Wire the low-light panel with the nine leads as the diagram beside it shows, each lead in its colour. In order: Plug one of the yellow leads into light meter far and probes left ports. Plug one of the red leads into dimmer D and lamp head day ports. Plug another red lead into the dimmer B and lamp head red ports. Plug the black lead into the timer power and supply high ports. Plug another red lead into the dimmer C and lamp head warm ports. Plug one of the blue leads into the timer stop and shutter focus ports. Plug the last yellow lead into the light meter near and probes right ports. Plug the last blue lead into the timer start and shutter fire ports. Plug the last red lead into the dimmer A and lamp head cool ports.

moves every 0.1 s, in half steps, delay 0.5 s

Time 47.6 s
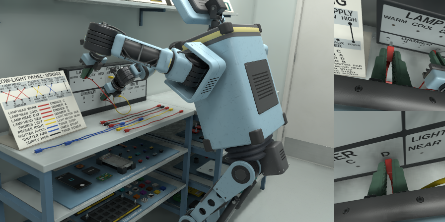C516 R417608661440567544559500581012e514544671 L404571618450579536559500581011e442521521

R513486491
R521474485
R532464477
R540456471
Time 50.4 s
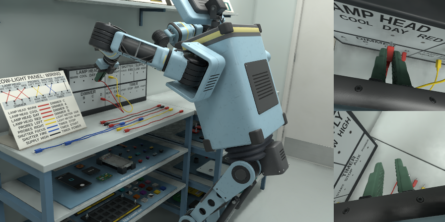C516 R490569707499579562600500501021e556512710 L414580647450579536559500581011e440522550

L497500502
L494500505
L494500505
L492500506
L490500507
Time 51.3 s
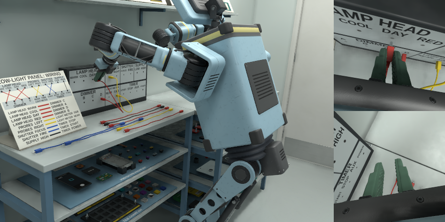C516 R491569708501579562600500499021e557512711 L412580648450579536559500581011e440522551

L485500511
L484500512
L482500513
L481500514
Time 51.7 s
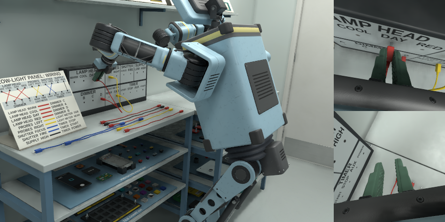C516 R492569708501579562600500499021e557512711 L411580649451579536559500581011e440522553

L481500514
L475500516
L495504504500500500500
L495502504502500503500
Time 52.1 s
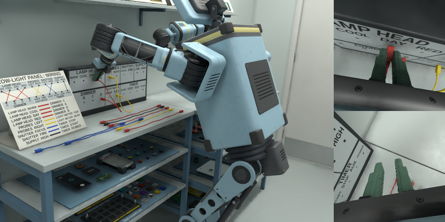C516 R492568708501578562600500499021e557512711 L409580650451580535559500581011e440523554

hold
L495502506
hold
hold
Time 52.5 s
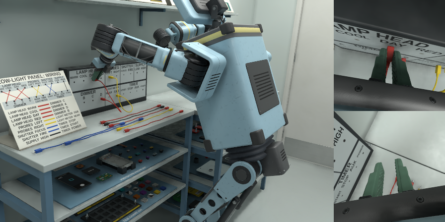C516 R492568708501578562600500499021e557512711 L409580649452580535559500581011e440523554

L495500506
L496500505504500502500
L498500504
L498500504501500502500
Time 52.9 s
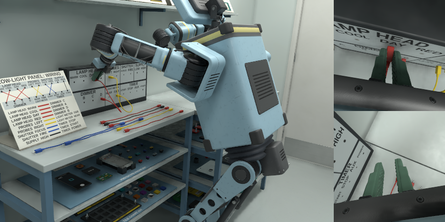C516 R491568708501579562600500499021e557512711 L409580649451580535559501581011e440523554

hold
hold
L500500500500500500500
hold
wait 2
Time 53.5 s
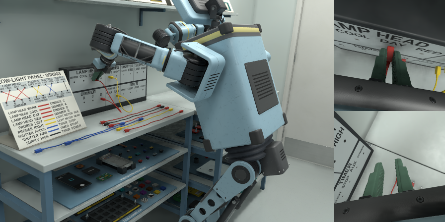C516 R491569708501579562600500499021e557512711 L409580650450579536558500581011e440523554

L498500501500500500510
hold
hold
hold
R500502500500502500515 L503498498
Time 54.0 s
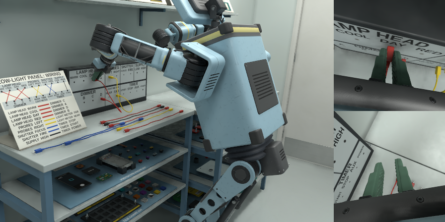C516 R491569708501579562600500499021e557512711 L409580650450579536558500581011e440523554

R500506497500508500500 L508488494
R499514496500514500500 L513476491501500502500
R498522494500524500500e471496481 L523466484
R499528491500532500500e463492473 L528464474500494500515
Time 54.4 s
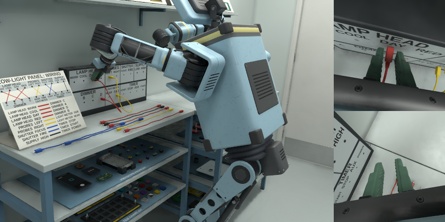C516 R491569708501579562600500499021e557512711 L409580650450579536558500581021e440523554

R497528490500536500500e465504479 L529474469501486502500
R499532491498538501500e464518484 L529492464501478504500
R499534491498538501500e464522484 L528508460499468506500
R497536490500536500500e468512479 L527518458499464506500
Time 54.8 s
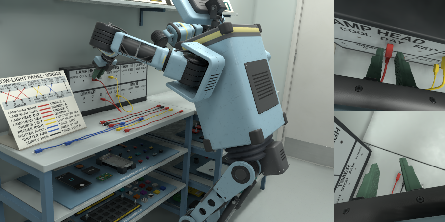C516 R491572708508579561599499488036e553513709 L412575647450579536558500581021e440521551

R497538490500532500500e467506475 L528524457499462506500
R497544492501528502500 L527520456499462506500
R499558496501518502500 L529522454499462506500
R502570499500508500500 L530524456499462506500
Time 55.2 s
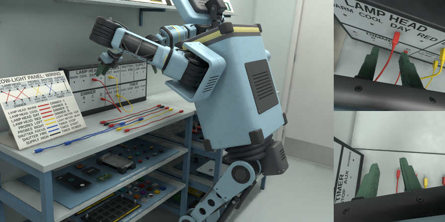C516 R491577706523579557593500463036e547514705 L418572641444577529547501588036e441517548

R500576500 L530522456499462506500
R499580498 L529522454499462506500e506500528
R499580498 L530522456499462506500
R500576500 L532520455500462507500
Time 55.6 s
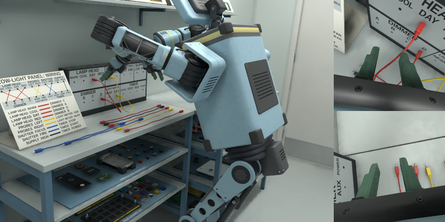C516 R490589703536579550581500442036e538520701 L425577629433574509517502599036e442516552

R501564502 L532522455500464507500e507498527
R500544500 L528522457501462504500e512490531
R499520498 L526524461501462504500e510498530
L516532471498464504500e511500536
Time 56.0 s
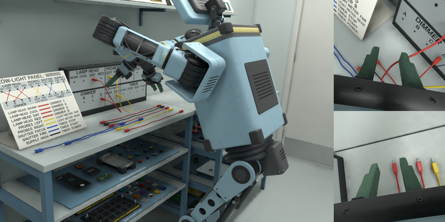C516 R490606703537579550581500441036e535530701 L431582620430571489487502599036e443517558

L499544488500466503500e511510542
L485552506501468502500e503528538
L475562516500470500500
R500500500 L466564522500470500500
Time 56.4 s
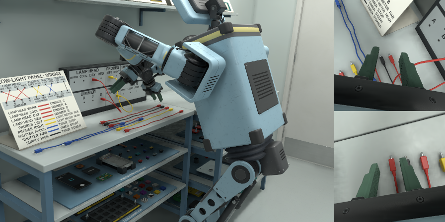C516 R490616703536579550581500441036e533536701 L438587610433568470460500592036e445516563

L466566525500470500500
L468562523500472500500
L471554521500476500500
L477544516500482500500
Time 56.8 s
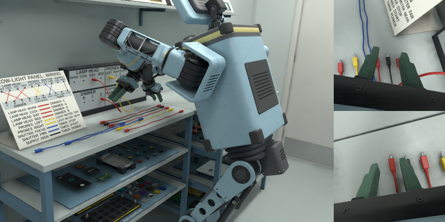C516 R490616703536579550581500441036e533536701 L435598610441566454438500579036e446522572

L487526509500490500500
L494512505
L498504501503500500500
hold
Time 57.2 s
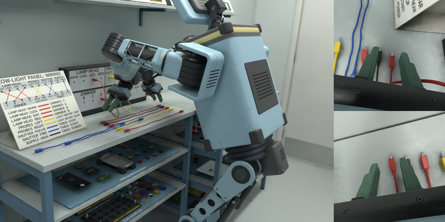C516 R490616703536579550581500441036e533536701 L429611615452566443424500565036e446533579

L500498500500500500500
hold
hold
hold
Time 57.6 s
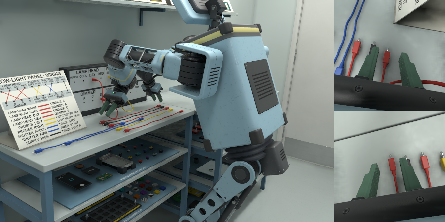C516 R490616703536579550581500441036e533536701 L427616617456567440420500559036e447540583

R502508503500500500485 L496508498500500500486
R504518505 L495518496e501506502
R505526506500502500500 L494526495e502510506
R504528505 L495530496
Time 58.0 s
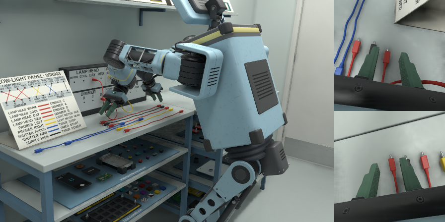C516 R490616703536579550581500441036e533536701 L427616617456567440419500559036e447540583

R504528502 L498528497
R500522500 L500522500
R500516500 L500516500
R500508500 L500508500
hold
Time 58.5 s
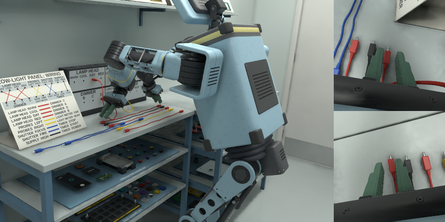C516 R491621704537579550580500441021e533540701 L425620616456567440419500559022e448542584

R500504500498500501500
R500504500498500501479 L500502500500500500478
hold
hold
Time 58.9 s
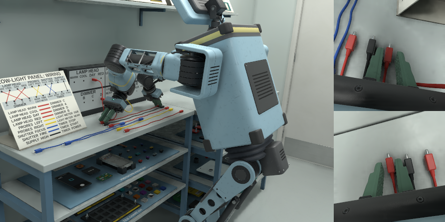C516 R491625705537579550580500441021e532542701 L425624616456567440419500559022e448545584

hold
hold
hold
R498496501 L498496501
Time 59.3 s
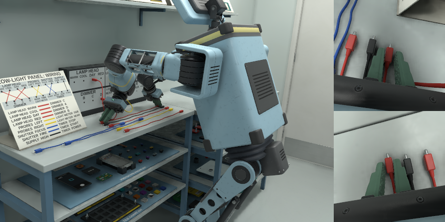C516 R492625704537579549580500441011e533542701 L426624615456566440419500559011e448545584

R500488500 L501486502
R509474491 L511474495
R522466479 L528466484502500499500
R541462465 L549462469
R554462456 L564462459e490460473
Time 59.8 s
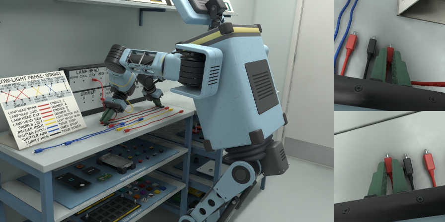C516 R492625704537579549580500440011e533542701 L426624615456566440419500559011e448545584

R550462454500492500500 L561464458500506500500e493458473
R535462457500484497500 L549464465499514498500
R515460462500476497500 L529466479499524498500
R496460468499468498500e500464490 L511470492499532498500
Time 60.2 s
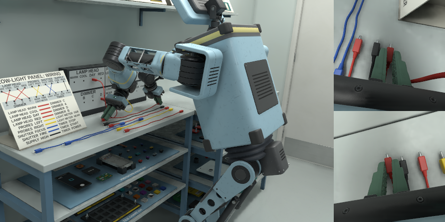C516 R495619701536579549581500441011e536536704 L430618613456567441420500560011e446539580

R487458475500464500500e502458489 L502470496500536500500
R485458476500464500500 L500468497500536500500
R486458473500462500500 L502468499500536500500
R483458473500462500500 L503468500500536500500
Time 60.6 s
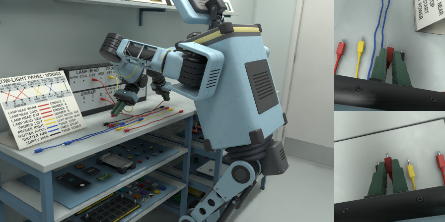C516 R504610692532579553586500448011e539529705 L442610605451567445425500566011e444530574

R480460472500462500500 L500470500498536501500
R473460470500462500500 L497470502498536501500e502462469
R462464468501464502500 L491472509500538500500
R450466465498464504500 L485476513500538500500
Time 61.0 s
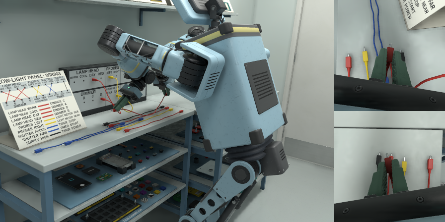C516 R502601686516579559596500474011e539521702 L442603604438568460446500584011e444523569

R437468461496462505500 L479478518500536500500
R429470460497462507500e488482477 L475478523502538499500
R427472461497464507500 L473480524502538499500e488502439
R428470458497462507500 L474480522500538500500e486514436
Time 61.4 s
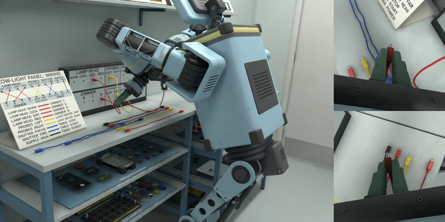C516 R498593680500579561600500499011e540516701 L442597604430567476468500595011e445517564

R428470458497462507500 L474480522500538500500e485524432
R429470457497462507500 L476478525500536500500e488518432
R431470459497464507500 L475480523501536502500e495512439
R433472462497464507500 L475484523501536502500e497518445
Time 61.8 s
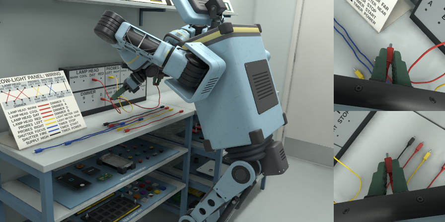C516 R482585671478580556595505531011e537512695 L437591609426567500500500600011e443513551

R437476474497468507500 L470496527500532500500e493530453
R443482487496476505500 L462512530500524500500
R452488502497484502500 L457532533500516500500
R458492513498488504500 L453544537502512499500
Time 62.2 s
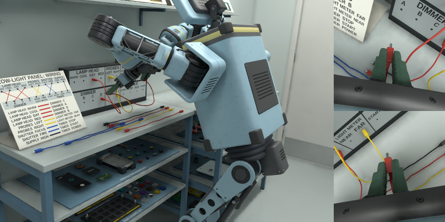C516 R466578661459579546582510556011e535511692 L431587614429568521528500596011e441517538

R461496518498490504500 L450550536502510499500
R461494521497492502500 L450550536500508500500
R460494519497492502500 L450550536500508500500
R464496519498492501500 L451550538500508500500
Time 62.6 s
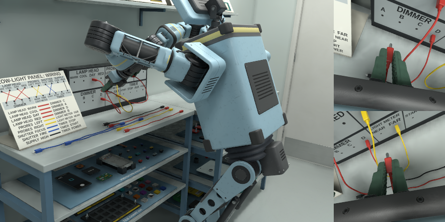C516 R454574657449578535569514571011e534512691 L425587619434567534547501588011e440521532

R469496515498492501500 L458542531501508502500
R475496510500494503500 L469532522
R487498507 L483518515500502500500
R495498504 L493508507
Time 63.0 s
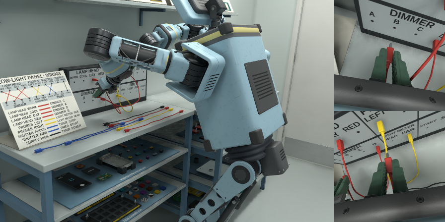C516 R444572661444578528562517576011e533516693 L413598629438568540554500584011e438529538

hold
hold
hold
hold
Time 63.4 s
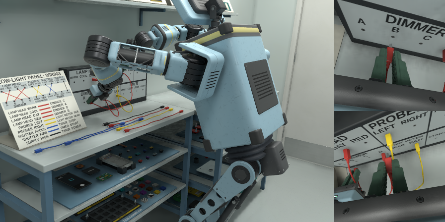C516 R438572663442578525558518579011e532518693 L405606634440567543558500581011e437534542

L498500501
L497500502
L495500506
L493498507
L490498507e501494509
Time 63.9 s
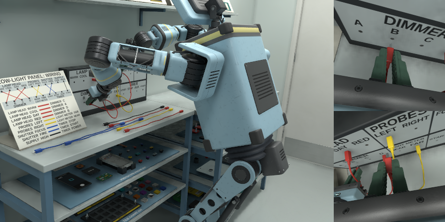C516 R437571664442577525558518579011e532518693 L404607635440567543558500581011e437534543

L490500507e501494509
L490500507
L490500507
L487500509
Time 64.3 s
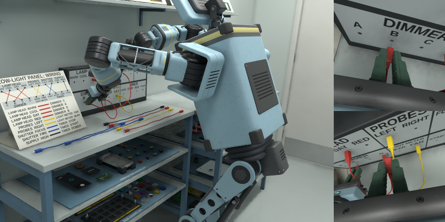C516 R437571664442577525558518579011e532518693 L403607636440568543558500581011e437534544

L485500511
L484500512
L479502512
R497502502 L479502515
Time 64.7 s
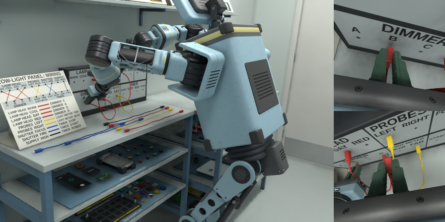C516 R438571664442577525558518579011e532518693 L402607637440568543558500581011e437533545

L498502501500500500500
L498502501501500502500
hold
hold
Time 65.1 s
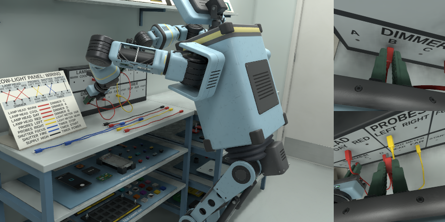C516 R438571664442577525558518579011e532518693 L401607638441568542558500581011e437533547

hold
hold
L498500501
L500500500
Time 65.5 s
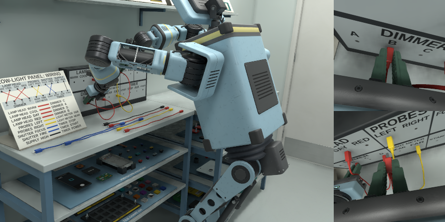C516 R437571664442577525558518579011e532518693 L401607638440568543558501581011e437534546

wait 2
L500500500503500500510
hold
L502502499500500500500
hold
R495504494498500501500 L503498498
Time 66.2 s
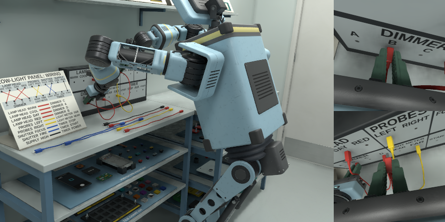C516 R437571664442577525558518579011e532518693 L401607638440568543559500581011e437534546

R486508481497500502500 L510488493
R474516467495500504500 L519476486
R463524455492500506500 L529466479
R456528463492500506500 L537458473
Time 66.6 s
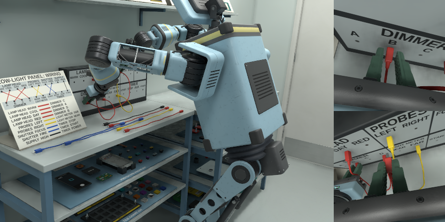C516 R437571664442577525558518579011e532518693 L401607638440567544559500581021e437534545

R458524483495498504500 L542452472
R465520503 L543452471
R472516513 L542452469
R482510513 L537452466500494500500e511470467
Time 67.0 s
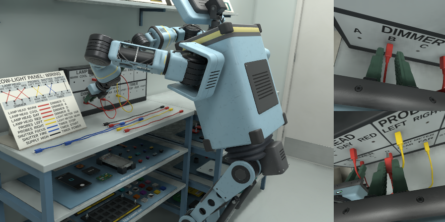C516 R432575657440577522558523578011e527522689 L405602635440567543559500581021e437531541

R490504507 L528450460500488500500e513466471
R495500504 L517450455500478500500
R498500501 L505448449500468500500
L498446447500464500500
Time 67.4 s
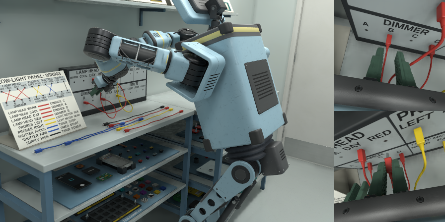C516 R424579657439576520557525578011e523527684 L414591628440567544559500581021e439525533

L497446448500464500500
L498454452500466500500e505494489
L497464462500474500500e501502492
L497478475500484500500
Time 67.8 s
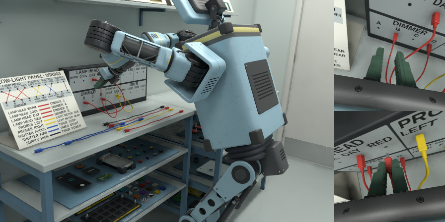C516 R422580657438576520557526578011e522528684 L418580618433567534545500589021e442519527

L497490490500492500500
hold
hold
hold
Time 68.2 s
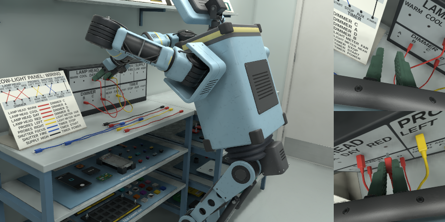C516 R422580657438576520557526578011e522528684 L418570608427566518523499597021e443516524

R498498501
R495498504
R494500505
R492500506
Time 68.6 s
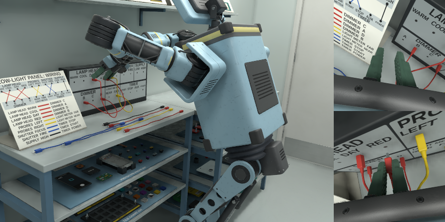C516 R422580658438576520557526578011e522528684 L418568607427566515519499598021e443516524

R490500507
R492500506
R492500506
R490500507
R490498510
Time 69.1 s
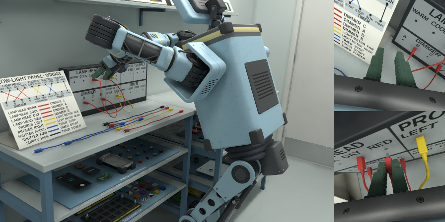C516 R421580658438576520557525578011e522529683 L418568607427566515519499598021e443516524

R488498511
R485500513
R483500515
R480500517
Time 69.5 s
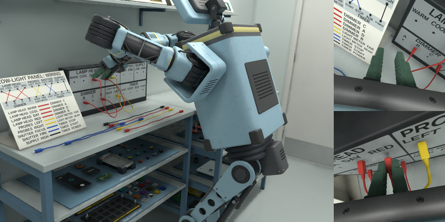C516 R419580659439576519557525578011e521529683 L418568607427566515519499598021e443516524

R480500517
R480500517
R475500520
R494504502500500500500
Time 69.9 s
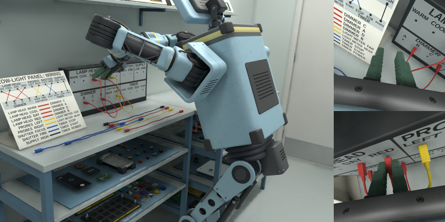C516 R418580660439577519557525578011e520530682 L418568607427566515519499598021e443516524

R495502504501500504500
hold
hold
hold
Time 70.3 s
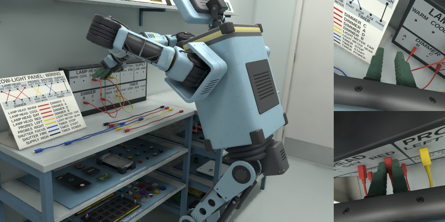C516 R418580660440578519557525578011e520531681 L419568607427566515519499598021e443516524

hold
R494500505501502502500
R495500504502502503500
R497500502
